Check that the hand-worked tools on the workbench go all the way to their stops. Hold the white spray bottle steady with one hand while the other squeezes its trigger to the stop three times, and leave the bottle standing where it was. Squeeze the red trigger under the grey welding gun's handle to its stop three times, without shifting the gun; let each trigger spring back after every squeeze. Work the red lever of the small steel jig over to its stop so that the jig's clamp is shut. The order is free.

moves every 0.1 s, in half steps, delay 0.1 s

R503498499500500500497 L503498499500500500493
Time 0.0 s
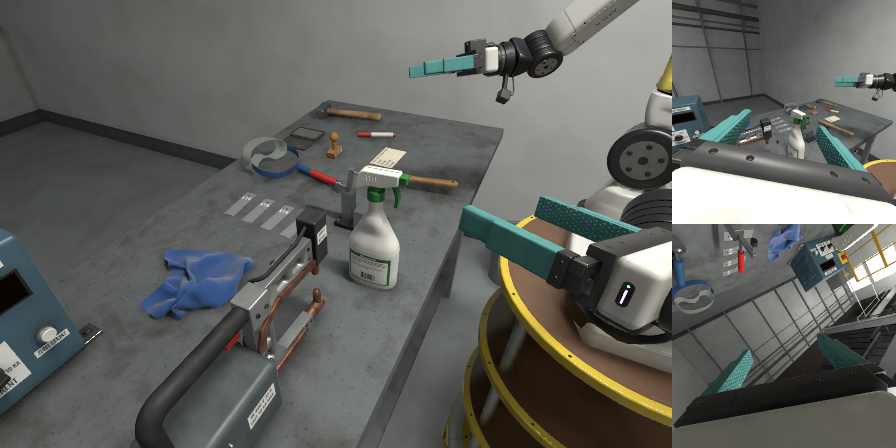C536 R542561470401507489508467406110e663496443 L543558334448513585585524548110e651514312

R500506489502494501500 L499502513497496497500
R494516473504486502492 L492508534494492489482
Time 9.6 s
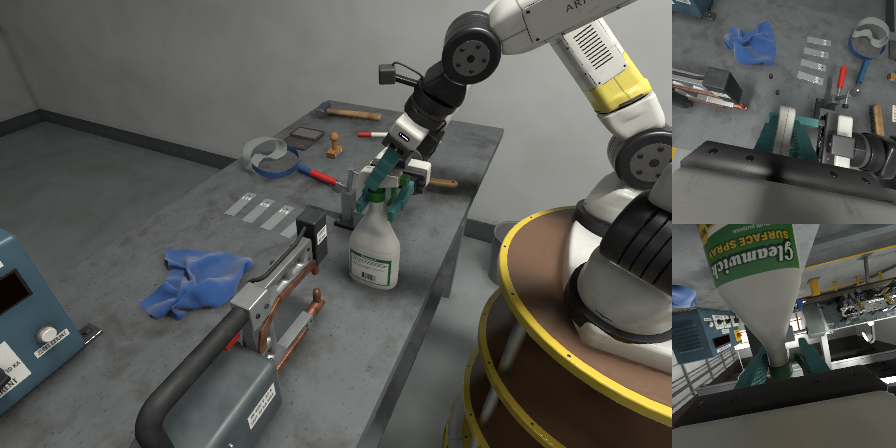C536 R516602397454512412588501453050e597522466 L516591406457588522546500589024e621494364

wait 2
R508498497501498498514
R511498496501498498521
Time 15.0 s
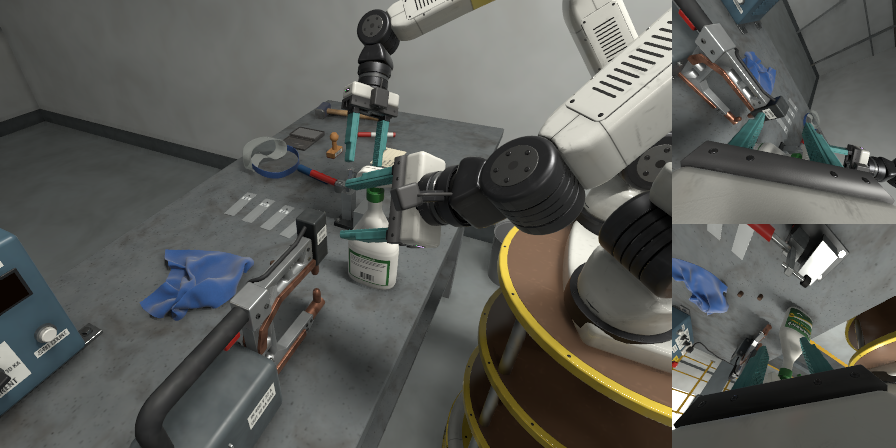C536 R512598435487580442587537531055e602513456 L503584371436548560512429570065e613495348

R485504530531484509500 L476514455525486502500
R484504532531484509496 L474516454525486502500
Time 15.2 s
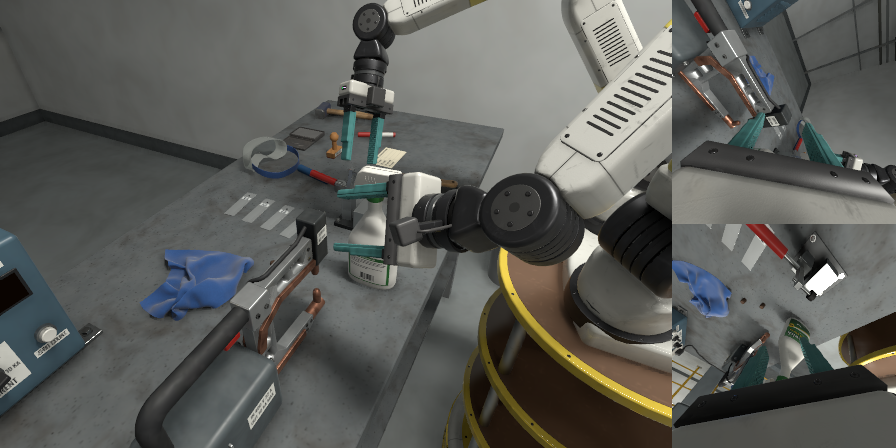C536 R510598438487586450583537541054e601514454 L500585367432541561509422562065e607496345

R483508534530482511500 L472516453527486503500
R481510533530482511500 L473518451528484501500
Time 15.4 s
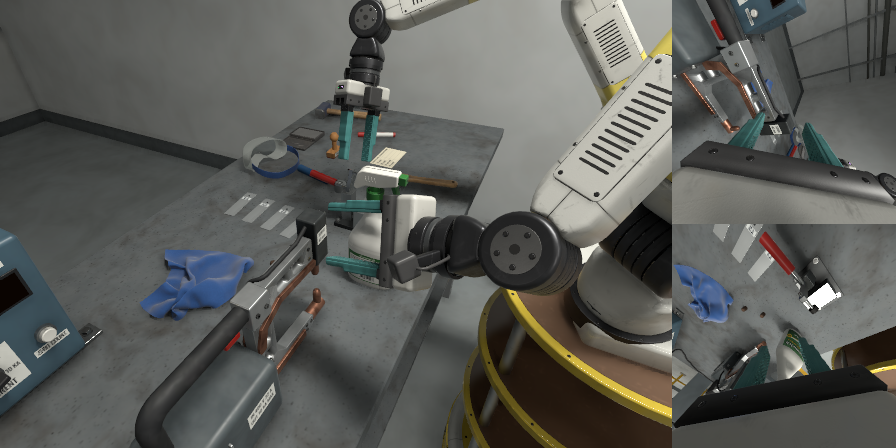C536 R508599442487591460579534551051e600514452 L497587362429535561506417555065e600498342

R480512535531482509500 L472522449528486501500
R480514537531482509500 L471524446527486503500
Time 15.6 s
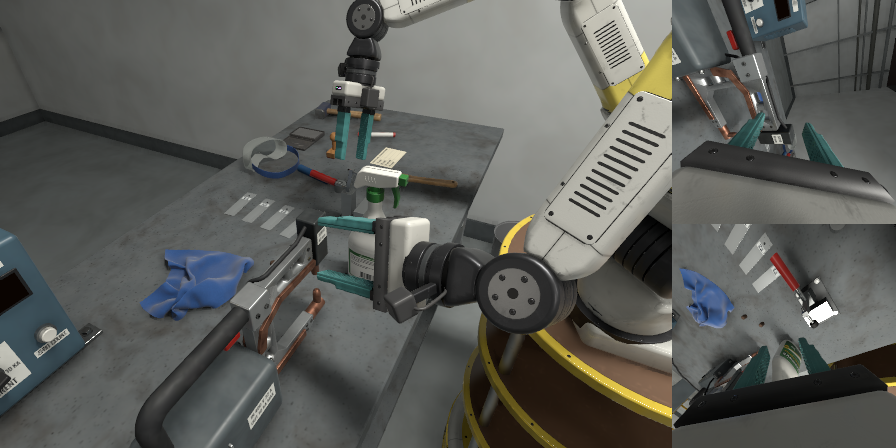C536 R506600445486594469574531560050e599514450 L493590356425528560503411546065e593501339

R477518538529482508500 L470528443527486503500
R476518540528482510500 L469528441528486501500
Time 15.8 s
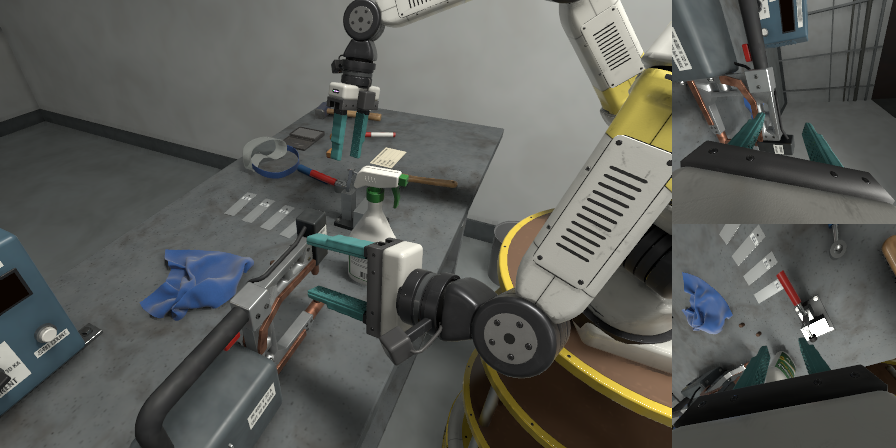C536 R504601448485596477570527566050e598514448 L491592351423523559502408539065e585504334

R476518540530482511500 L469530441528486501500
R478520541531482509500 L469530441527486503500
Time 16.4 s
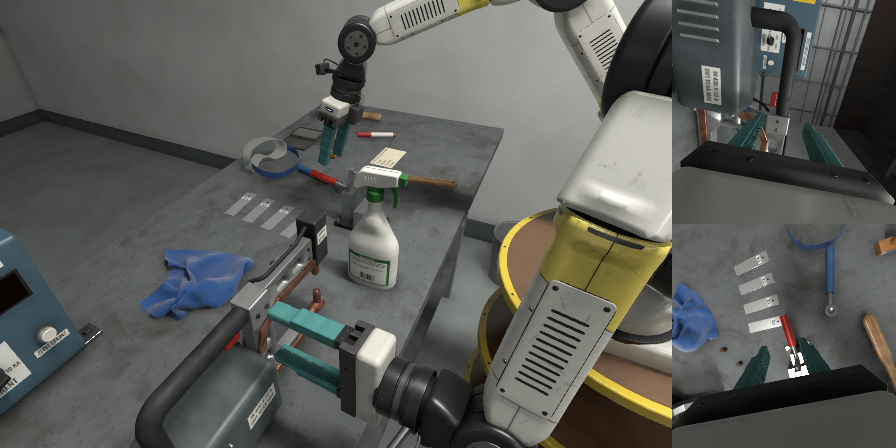C536 R494609462476597508551505586050e594516443 L478603330413504550500400507065e566520320

R497504512 L496506485
hold
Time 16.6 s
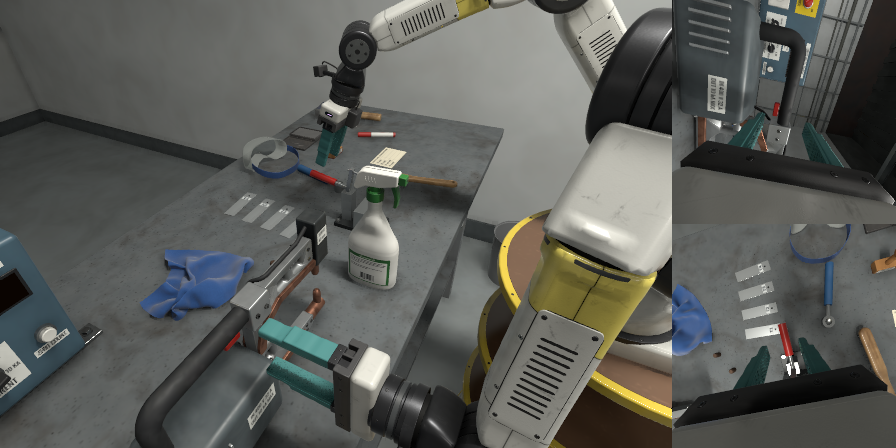C536 R492610465473595513547501588050e594516442 L477605327412500547500400501065e563524318

hold
hold
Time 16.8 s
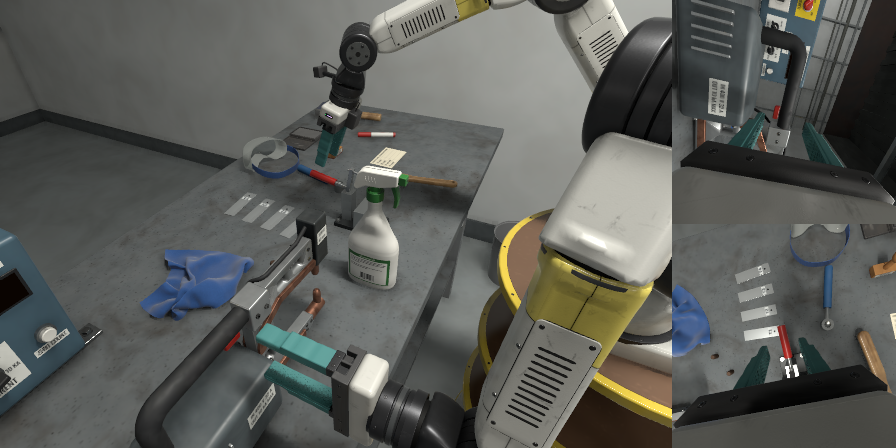C536 R492610465473595514547500588050e594516442 L476605326412500547500400500065e563524318

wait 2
L503498503
L502498505
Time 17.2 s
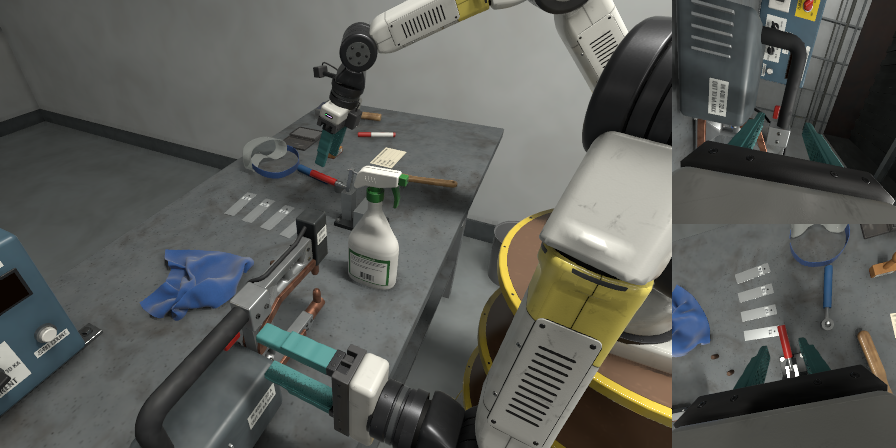C536 R492610465473595514547500588050e594516442 L476605326412500547500400500065e563524318

hold
hold
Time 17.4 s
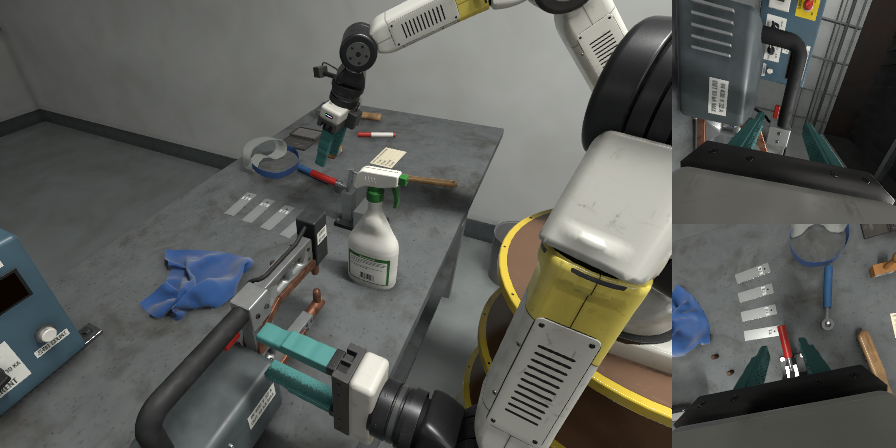C536 R492610465473595514547500588050e594516442 L476605327412500547500400500065e563524318

hold
L485496509
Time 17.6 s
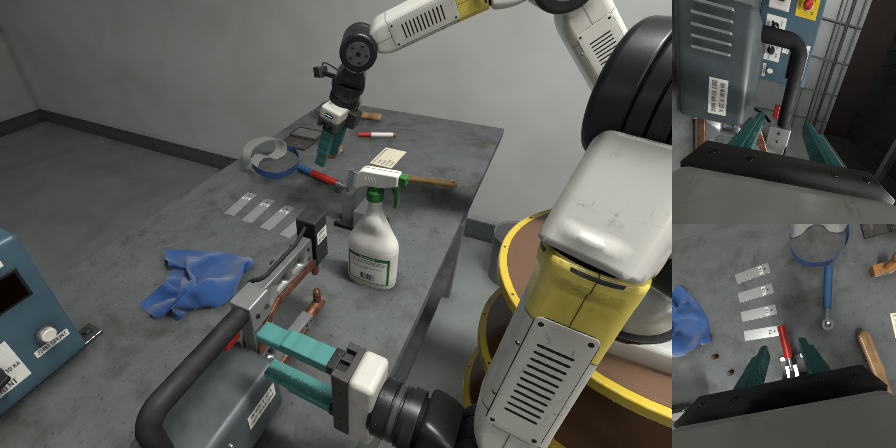C536 R492610465473595514547500588050e594516442 L476605327412500547500400500065e563524318

L466496518500500500497
L453498528
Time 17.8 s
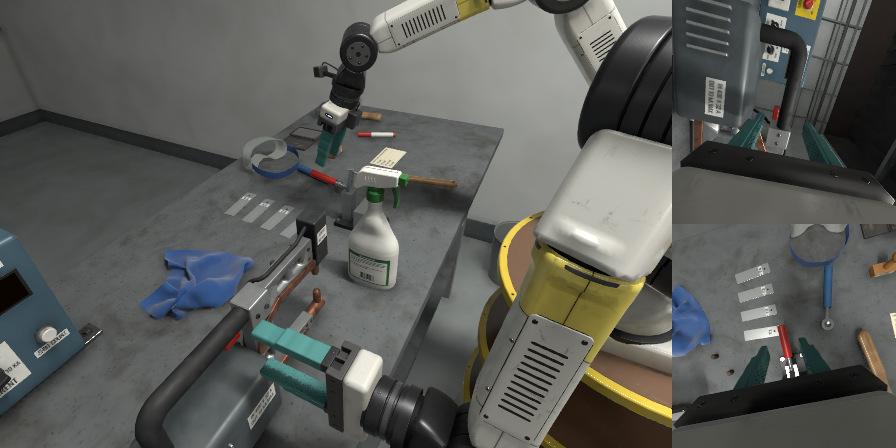C536 R492610465473595514547500588050e594516442 L475605327412500547500400500065e562524318

L451498529
L456496527
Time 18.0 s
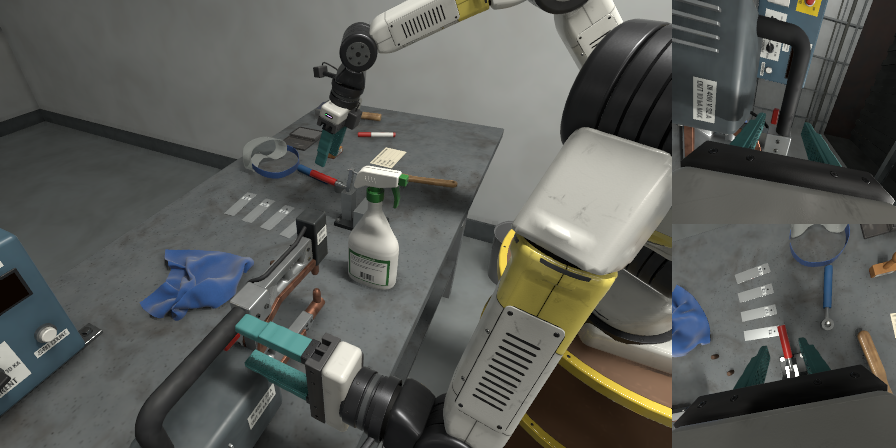C536 R492610465473595514547500588050e594516442 L468605331412500547500400500062e560525319

L460496522
L467498521
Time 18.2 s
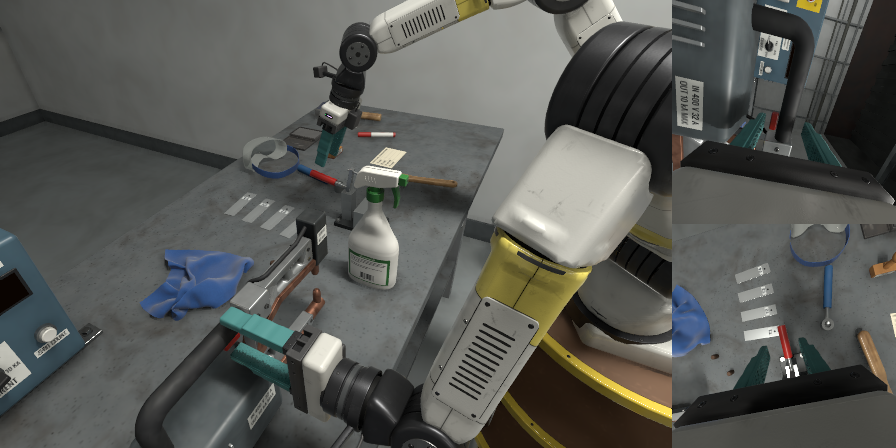C536 R492610465473595514547500588050e594516442 L463605334412500547500400500062e558526321

L476498516
L487496510500498500497
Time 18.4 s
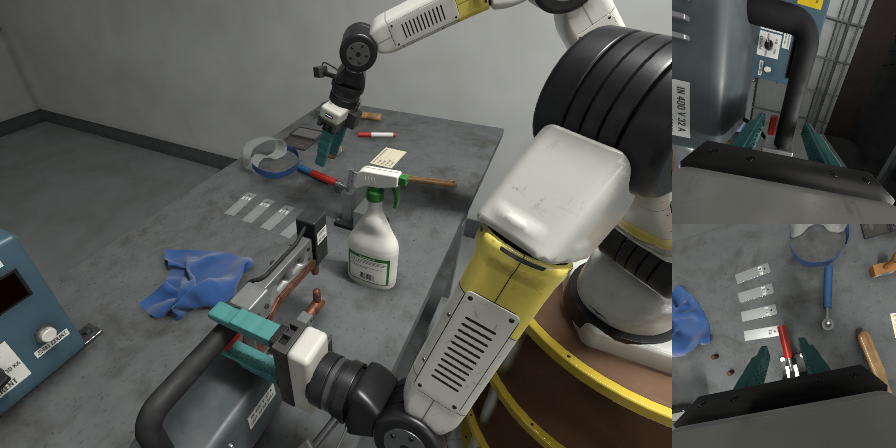C536 R492610465473595514547500588050e594516442 L459605336412500547500400500062e557527322

hold
L502498501
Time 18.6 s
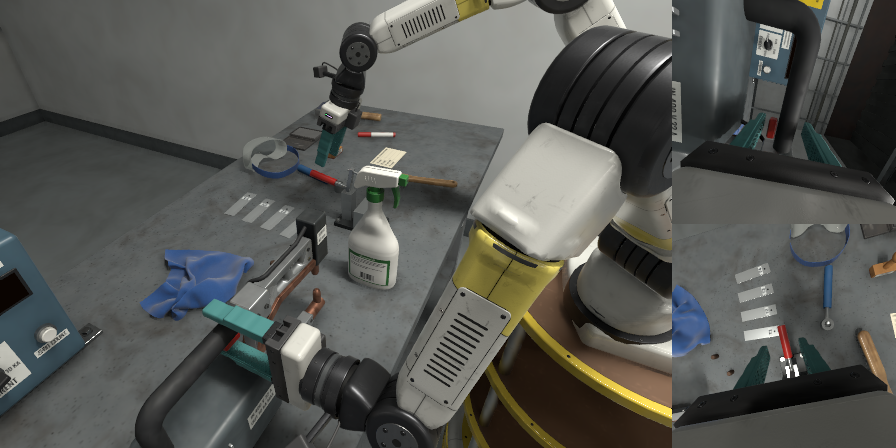C536 R492610465473595514547500588050e594516442 L457605337411500546500400500062e556527323

hold
R502498501
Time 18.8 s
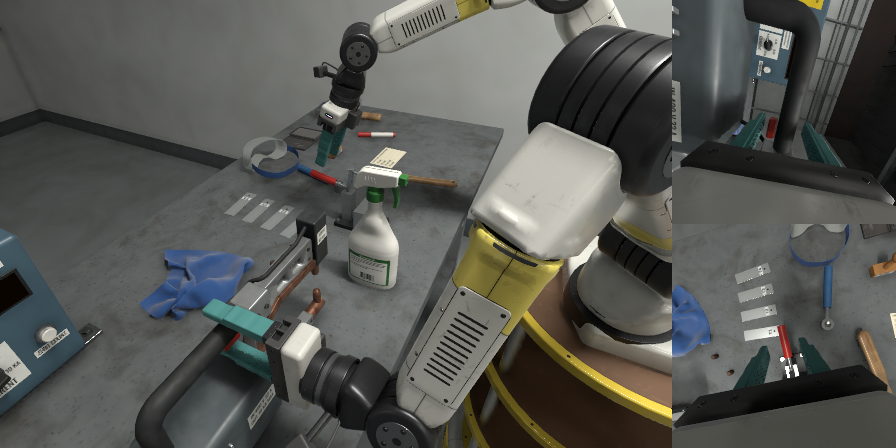C536 R492610465473595514547500588050e594516442 L457605336411500546500400500062e556527323

hold
hold
L504498500500500500463
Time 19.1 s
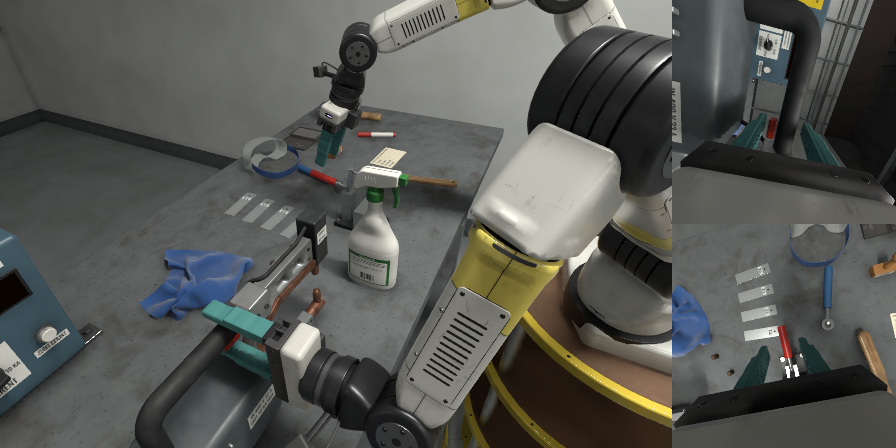C536 R492610465473595514547500588050e594516442 L457605336411500546500400500059e556527323

hold
hold
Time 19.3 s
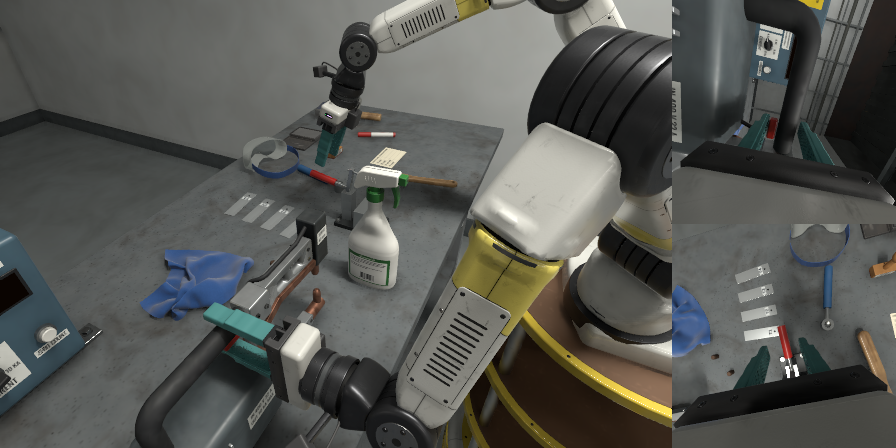C536 R492610465473595514547500588050e594516442 L457605336411500546500400500039e556527323

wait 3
L504498502500500500521
hold
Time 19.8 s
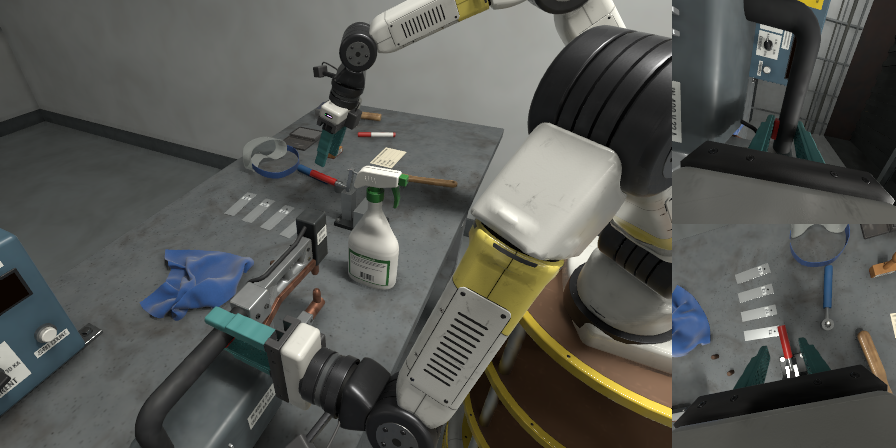C536 R492610465473595514547500588050e594516442 L457605336411500546500400500033e556527323

hold
hold
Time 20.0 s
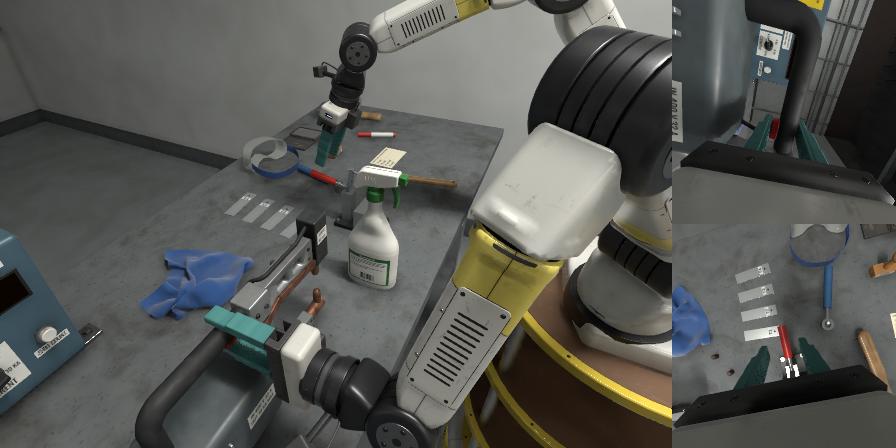C536 R492610465473595514547500588050e594516442 L457605336411500546500400500049e556527323

hold
hold
L502498501500500500469
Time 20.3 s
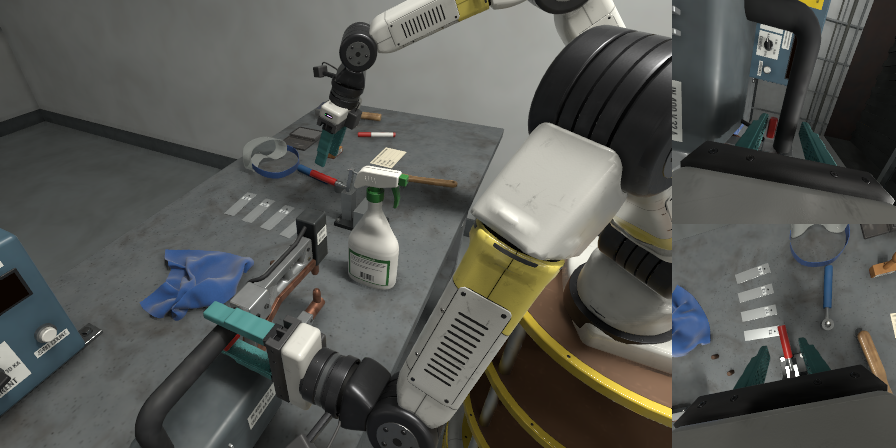C536 R492610465473595514547500588050e594516442 L458605336411500546500400500054e556527323

hold
hold
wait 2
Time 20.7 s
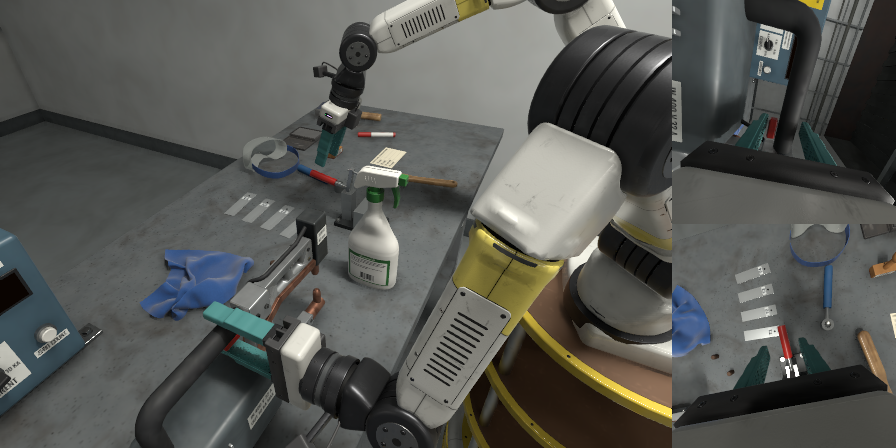C536 R492610465473595514547500588050e594516442 L457605336411500546500400500054e556527323

hold
hold
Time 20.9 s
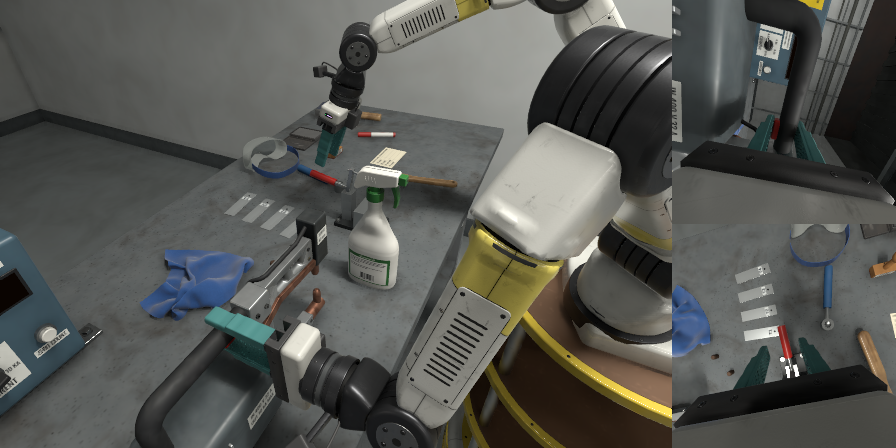C536 R492610465473595514547500588050e594516442 L457605336411500546500400500033e556527323

hold
hold
hold
L504498500500500500521
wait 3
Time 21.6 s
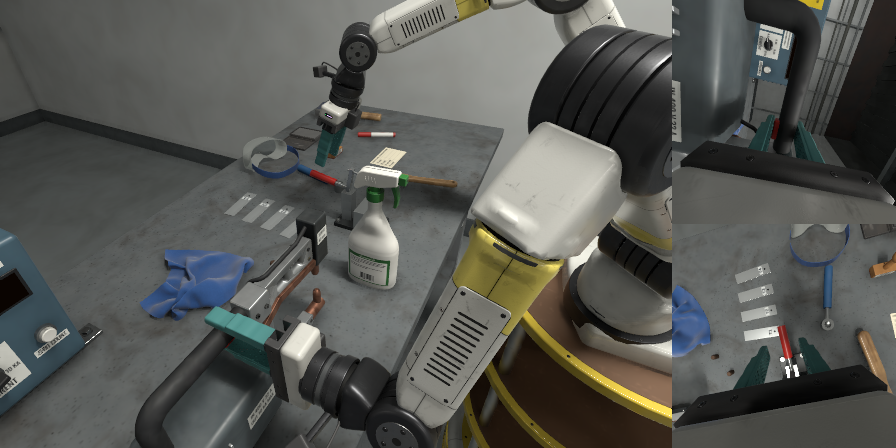C536 R492610465473595514547500588050e594516442 L457605336411500546500400500033e556527323

hold
hold
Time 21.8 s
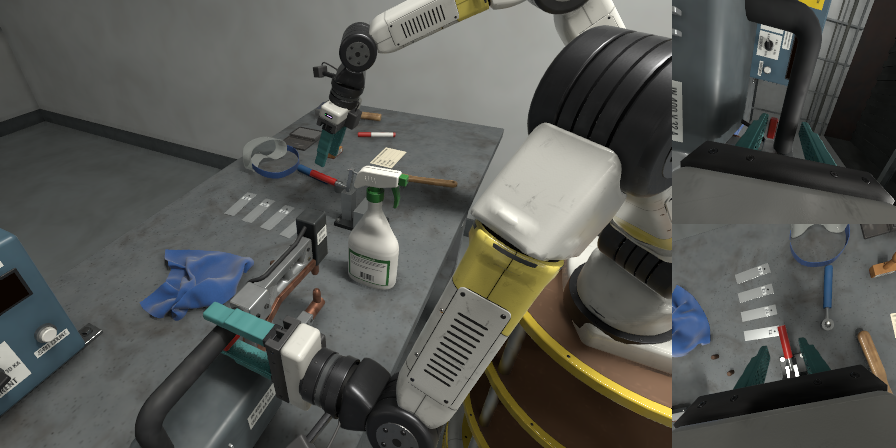C536 R492610465473595514547500588050e594516442 L458605336411500546500400500054e556527323

L501498503499500502469
hold
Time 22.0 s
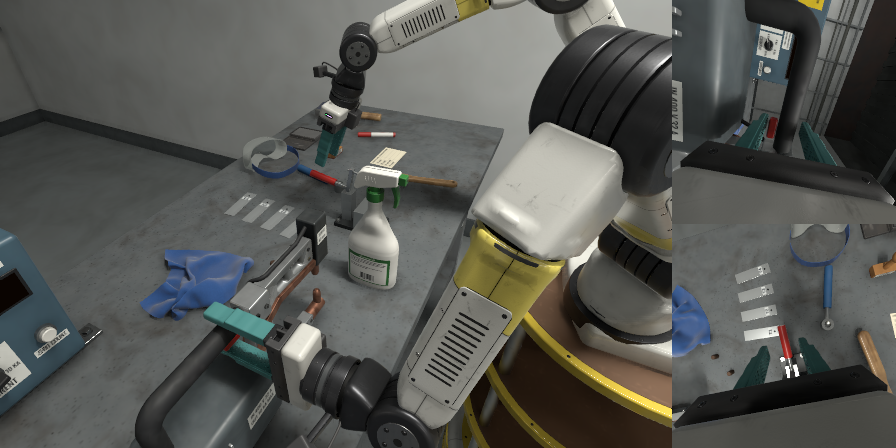C536 R492610465473595514547500588050e594516442 L458605336411500546500400500054e556527323

hold
hold
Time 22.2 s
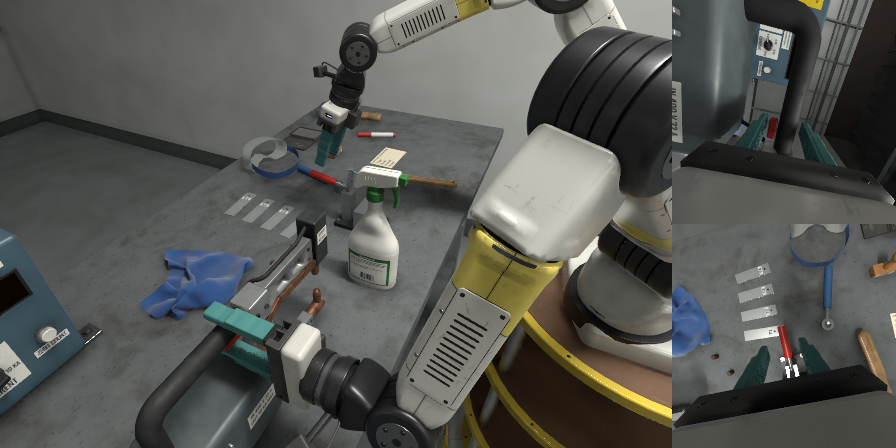C536 R492610465473595514547500588050e594516442 L457605336411500546500400500054e556527323

hold
L504498500
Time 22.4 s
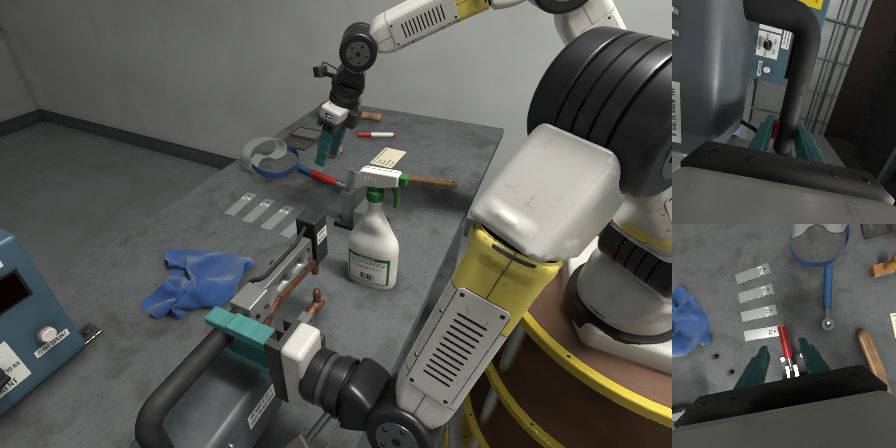C536 R492610465473595514547500588050e594516442 L457605336411500546500400500033e556527323

hold
hold
L504498500500500500529
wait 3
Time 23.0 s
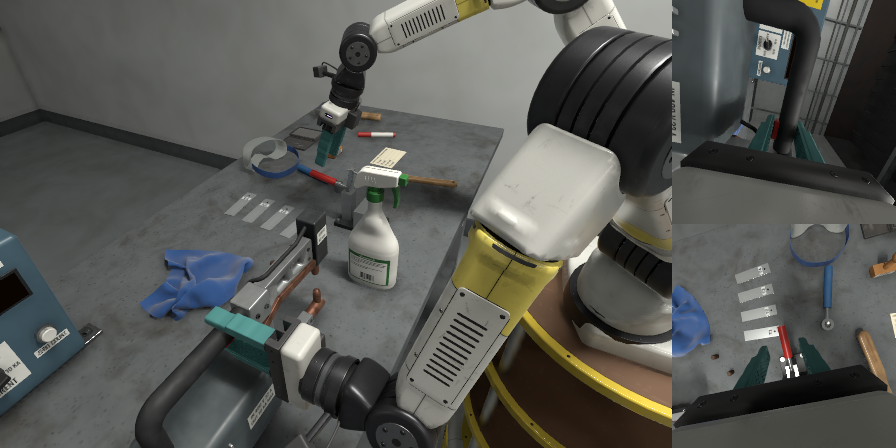C536 R492610465473595514547500588050e594516442 L457605336411500546500400500033e556527323

hold
hold
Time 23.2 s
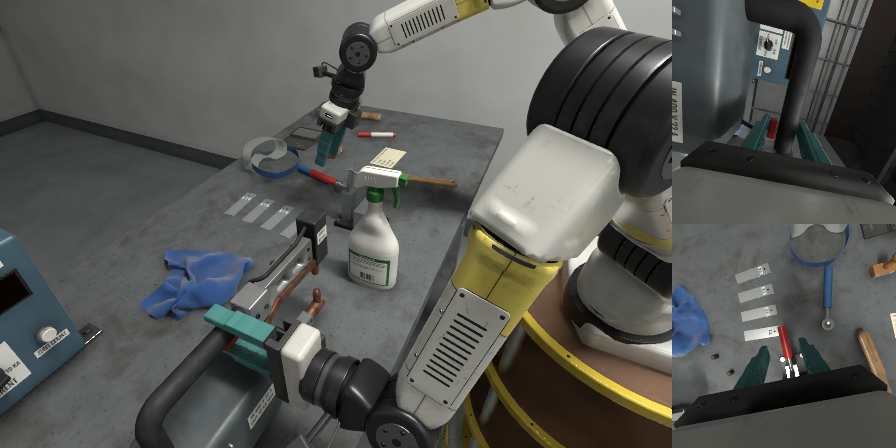C536 R492610465473595514547500588050e594516442 L457605336411500546500400500056e556527323

hold
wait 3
R498516504502500501497 L527498488
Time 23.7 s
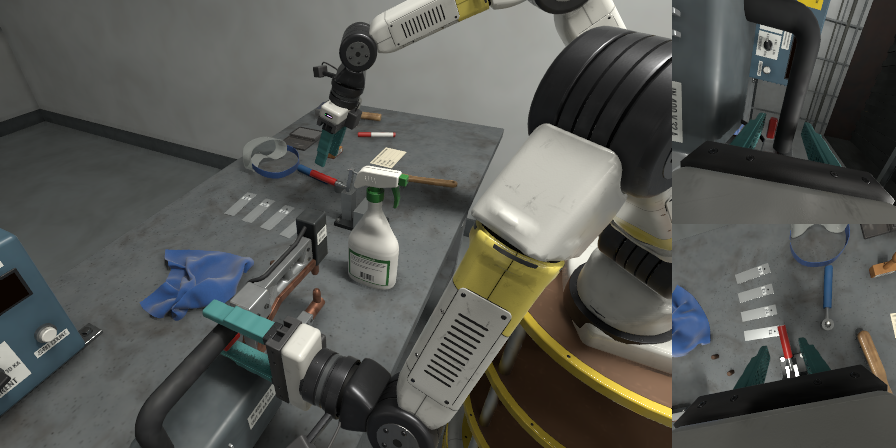C536 R492610465473595514547500588050e594516442 L458605336411500546500400500062e556527323

R493536506 L557498474
R489552506500500500500 L580496461
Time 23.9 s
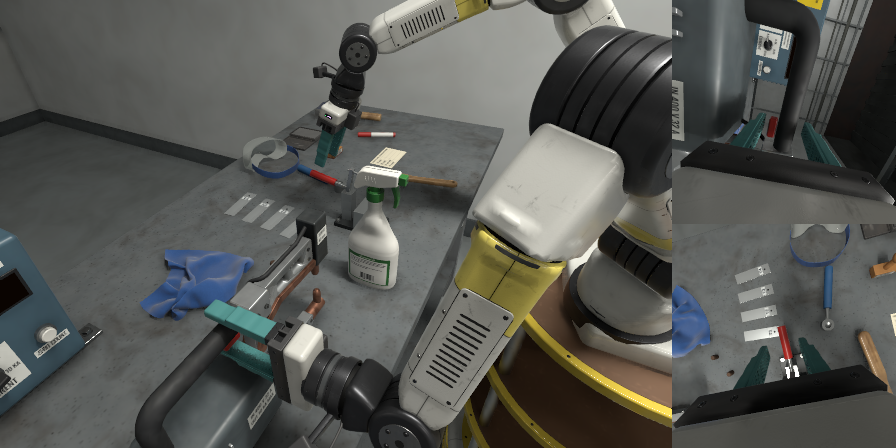C536 R492612465473595515547500588050e593517442 L460605335411500546500400500062e557527322

R487558510 L592496455500502500526
R487554510500500500491 L587498455
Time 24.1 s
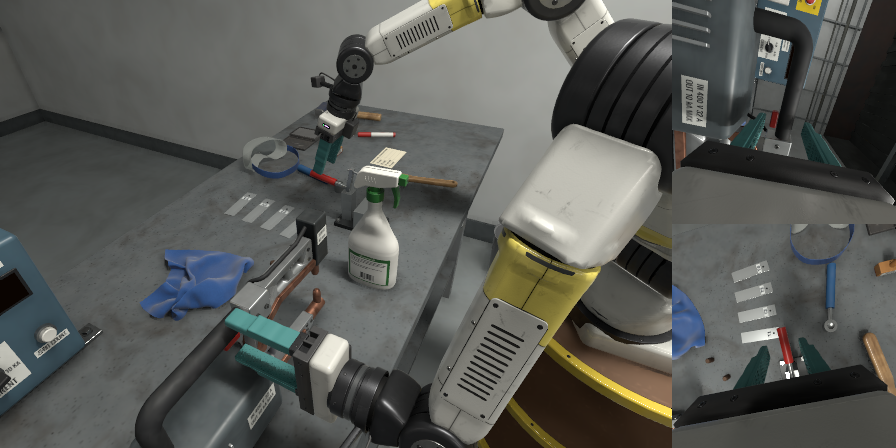C536 R490617466473595515547500588048e590520442 L468605331411500546500400500062e560525320

R491546507500500500488 L576498461500500500540
R491536505 L561498470500500500540
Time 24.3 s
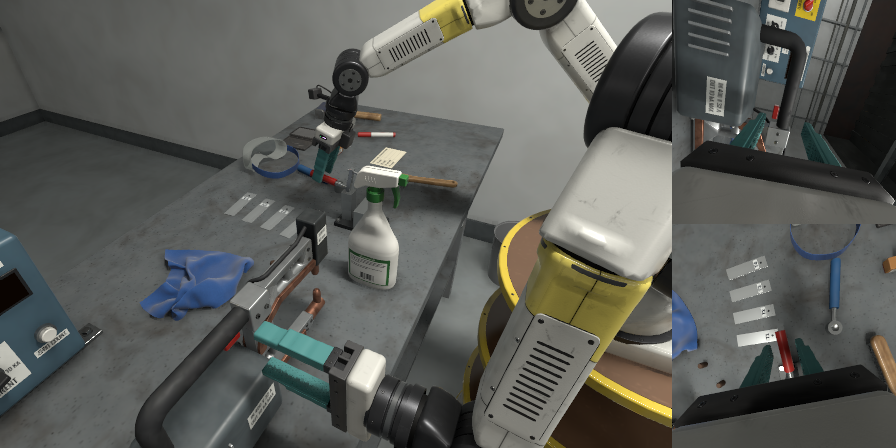C536 R488624467473595515547500588039e586523443 L478605326411500546500400500062e564524317

R493526506 L546498479499502502540
R498516504 L526498490499502502529
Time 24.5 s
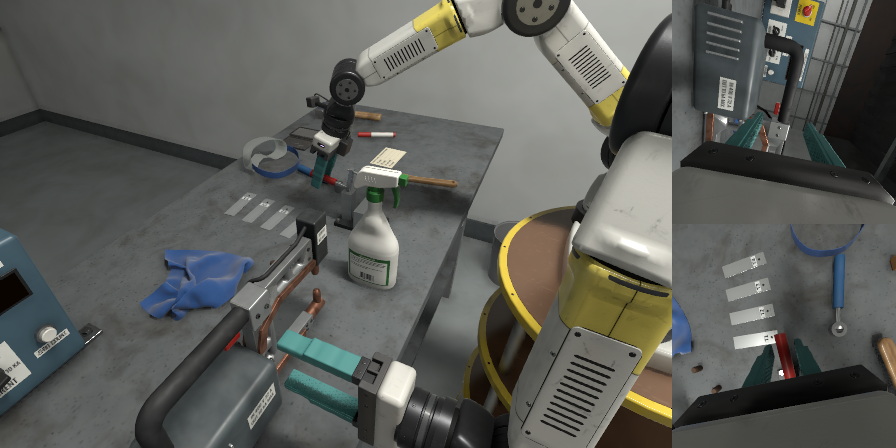C536 R487628468473595515547500588035e584525443 L484605322411501546499400500081e567523315

hold
hold
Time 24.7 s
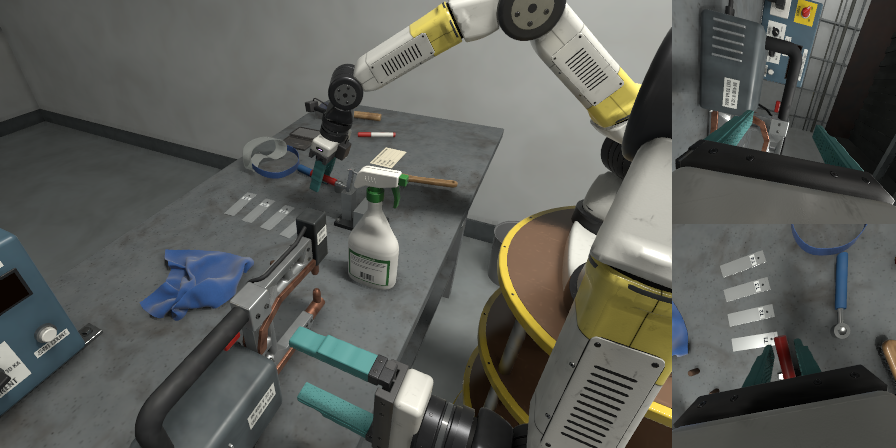C536 R486630468473595515547500588035e583527444 L487605321411500547500400500102e568523314

R502496501499500502476
hold
